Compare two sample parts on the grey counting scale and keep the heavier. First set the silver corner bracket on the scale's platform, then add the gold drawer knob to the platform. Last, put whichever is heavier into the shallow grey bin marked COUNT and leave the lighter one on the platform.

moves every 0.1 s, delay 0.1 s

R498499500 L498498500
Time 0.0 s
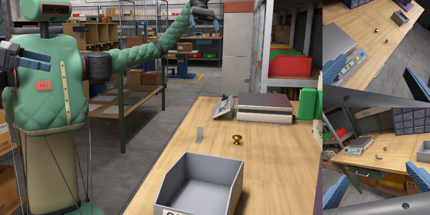C515 R424525467591527532531508405110e286598466 L552506624508561421404482477110e496539762

L497503495500501500500
L496509486500502499494
L495517475500503498500
L493524465500504498490
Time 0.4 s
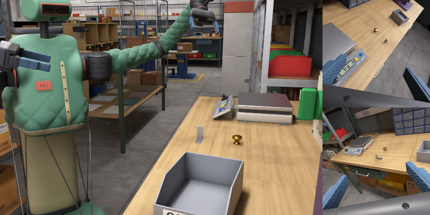C515 R424525467591528532531508405110e286598466 L551509620507561421404483479109e497539761

L491529459500505498500
L491531456499506498496
L490531455499506498500
L490532455499506497496e529503475
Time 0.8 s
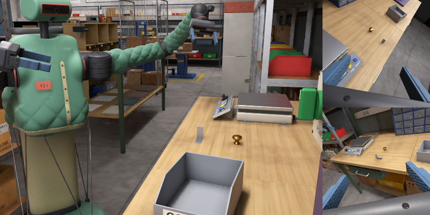C515 R424526467590528532531509405110e286598465 L549522603502561420402485486096e504538756

R498498501 L490532454499506497500
L491531455499506498496
L491532455500506498500
L491532455500506497496
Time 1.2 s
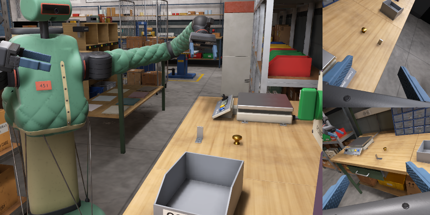C515 R425525467590528532531509405110e286598465 L545538581496560420401489496088e518539743

L490532454500506497500
L490532454499506498496
L491532455499505498500
L491532455499505497496
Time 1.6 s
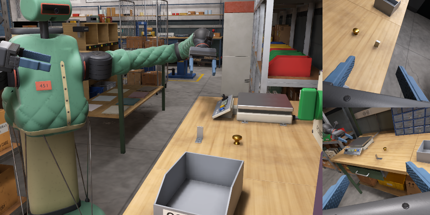C515 R424525467590528532531509405110e286597465 L542550564492560420400492504080e527541733

L491532454500506497500
L491532455500506498496
L490531455499506498500
L490532456499506497500
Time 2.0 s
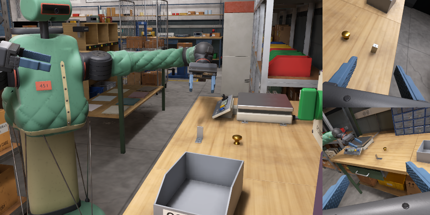C515 R425525467590528532531509405110e286597465 L538567543486560421401495514072e541548712

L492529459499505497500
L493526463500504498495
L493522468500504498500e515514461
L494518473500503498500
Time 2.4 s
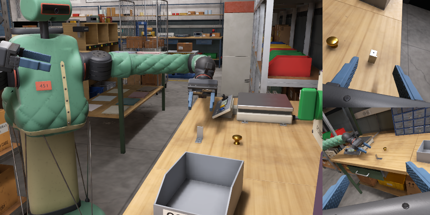C515 R424525467590528532531509405110e286597465 L536577528483560422402498520067e546554699

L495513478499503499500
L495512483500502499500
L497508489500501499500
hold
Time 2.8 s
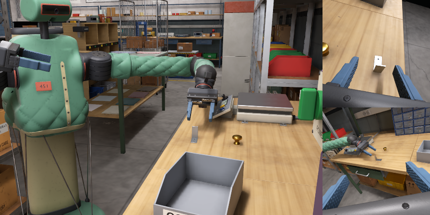C515 R424525467591528532531509405110e286597465 L534584519481560423403500524067e550558688

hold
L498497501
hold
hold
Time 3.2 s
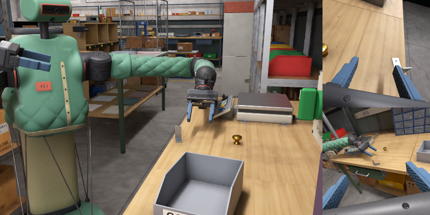C515 R424525467591528532531508405110e286597465 L534584519481560422403500524067e550558688

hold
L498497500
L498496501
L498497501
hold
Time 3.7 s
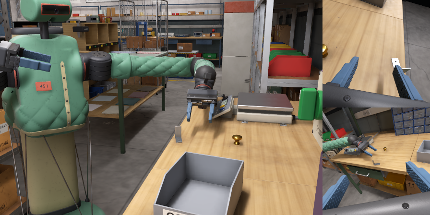C515 R424525467590528532531508405110e286597465 L534584519481560422403500524067e550558688

hold
L492496500500498500500
L484493501500495500500
L475491501500491500500
L470491502500489500500
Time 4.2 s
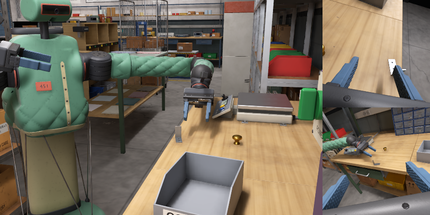C515 R424525467590528532531509405110e286597465 L530583519485560422402500519067e550558688

L468493502500489500500
L472496501500490500500
L477501501500492500500
L482505501500493500500
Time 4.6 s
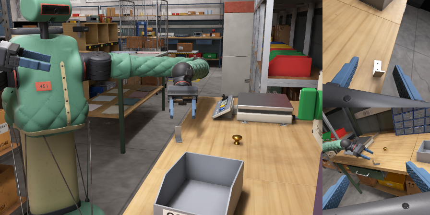C515 R424525467591528532531508405110e286597465 L518581519497560420400500504067e550558686

L488507501
L493507501500498500500
L497504501
hold
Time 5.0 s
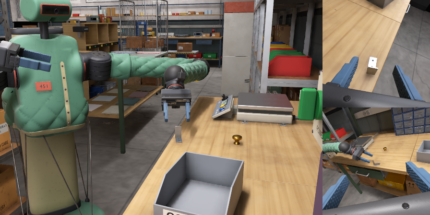C515 R424525467590528532531509405110e286597465 L514584520501560420400500498067e551559684

hold
L499507497
L500515494
L501521492
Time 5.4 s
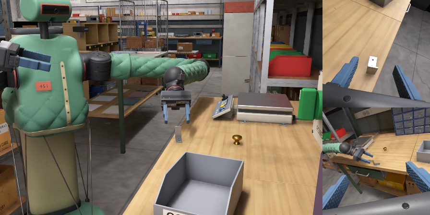C515 R424525467591528532531508405110e286597465 L514588518501560420400500498067e551561683

L501520492
L500516494
L499511496500500499500
L498504498
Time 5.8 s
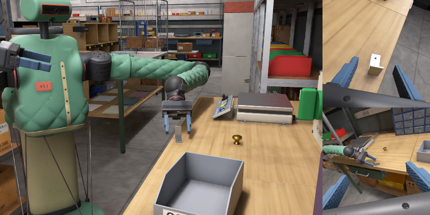C515 R425525467590528532531509405110e286597465 L515595516501560420400500498067e551563681

L498500499
hold
L499499500500500500460
L499499501500500500460
L499498501500500500460
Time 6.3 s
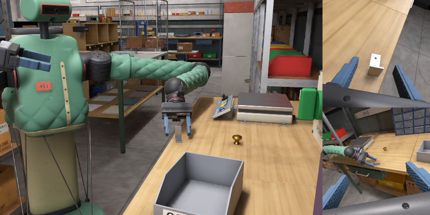C515 R424525467591528532531508405110e286597465 L515596515501560420400500499067e551564680

L499498500500500500460
L498498500500500500471
hold
hold
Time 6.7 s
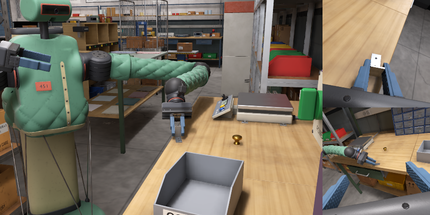C515 R424525467591528532531508405110e286597465 L515596515501560420400500499021e551564680

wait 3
R498497501e502500501 L499496500e501498495
R498491501e502494501 L499491500e501492495
R498483500e503486500 L499483501e501485495
R498477500e504481499 L499476501e501483495
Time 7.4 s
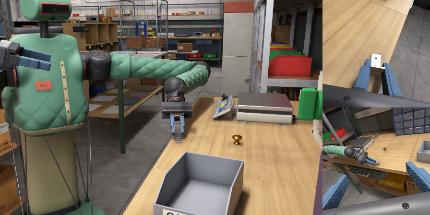C515 R424523467591527532531508405110e286594465 L515594515501560420400500499021e551560680

R499472501e505478498 L499470501e501480495
R499474501e505479499 L498474500e501481494
R498476500e504480500 L499476500e501481495
R498477500e503480500 L499477500e501481495
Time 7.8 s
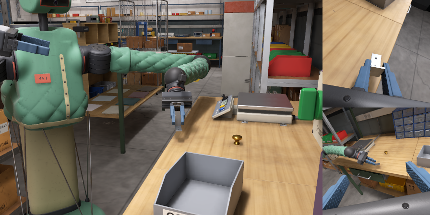C515 R424513467590528532531509405110e286585465 L515583515501560420400500499021e551551680

R498478500e503481500 L499477500e501481495
R498479501e503482500 L498478501e501482495
R498479501e503482500 L498479501e501483495
R499481501e503483501 L499481501e501483495
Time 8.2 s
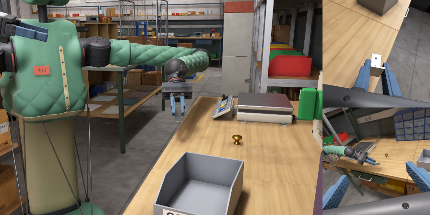C515 R424505467590528532531509405110e286578465 L515576515501560420400500499021e551545680

R498487500e501488502 L499487500e501486494
R498494500
L498498500
hold
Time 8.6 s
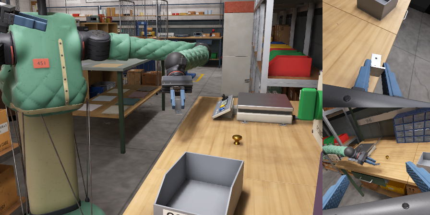C515 R424500467591528532531508405110e286572465 L515571515501560420400500499021e551538680

hold
hold
L506497506499497500500
L515497512500494500500
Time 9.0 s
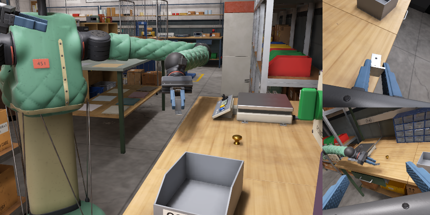C515 R424500467590528532531509405110e286572465 L515571515501560420400500498021e551538681

L525497520500490500500
L533497526500487499500
L540497531500485499500
L544496534500483500500
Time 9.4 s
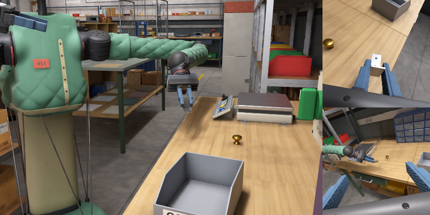C515 R424500467591528532531508405110e286572465 L525570522512560421401500486021e549536689

L545496535500483500500
L546497536500482500500
L546496535500483499500
L545497535500483499500
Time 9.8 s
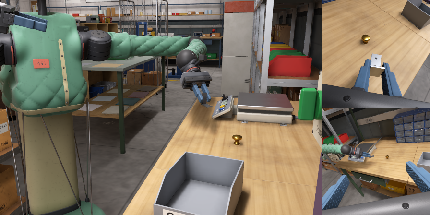C515 R424500467591528532531508405110e286572465 L544570537530560426407500462021e545530703

L543497534500483500500
L542497534500483500500
L542498534501484500500
L542499534501484499500
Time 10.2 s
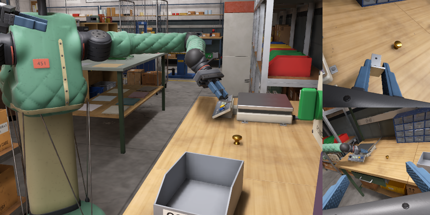C515 R424500467590528532531508405110e286572465 L563569551547560435419500441021e540525713

L541498533500484499500
L540499533500484500500
L539500533500484500500
L537501532500485500500
